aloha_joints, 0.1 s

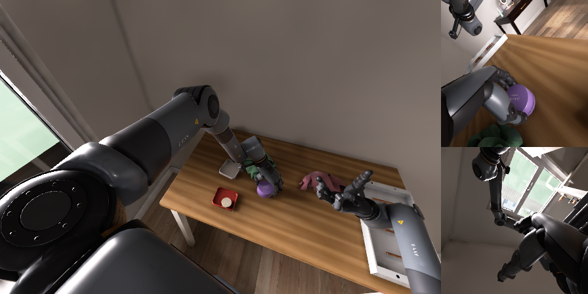R joints 24 26 -12 66 154 -107 110, 508 -115 325, -1 36 93, -54 78 -31, 96, tips 17 -13 122, 29 106 124, 6 107 125, -13 40 67. L joints 87 27 -147 69 37 36 44, 562 68 37, 2 0 -100, 7 100 0, 64, tips 18 -6 123, 27 -86 125, 6 -87 125, -16 -81 121. Torso joints 765. Camera 118 43 720, 59 35 -73, 52 -86 0
[1.521, 0.475, -2.564, 1.202, 0.647, 0.620, 0.761, 0.67, 0.018, -0.006, 0.123, 0.027, -0.086, 0.125, 0.006, -0.087, 0.125, -0.016, -0.081, 0.121, 0.420, 0.452, -0.210, 1.143, 2.691, -1.860, 1.913, 1.00, 0.017, -0.013, 0.122, 0.029, 0.106, 0.124, 0.006, 0.107, 0.125, -0.013, 0.040, 0.067, 0.765]

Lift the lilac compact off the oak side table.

[1.439, 0.381, -2.584, 0.908, 0.396, 0.920, 0.778, 0.51, 0.019, -0.032, 0.121, 0.026, -0.071, 0.124, 0.006, -0.078, 0.123, -0.016, -0.081, 0.121, 0.422, 0.451, -0.210, 1.140, 2.690, -1.860, 1.913, 1.00, 0.017, -0.013, 0.122, 0.029, 0.106, 0.124, 0.006, 0.107, 0.125, -0.013, 0.040, 0.067, 0.765]
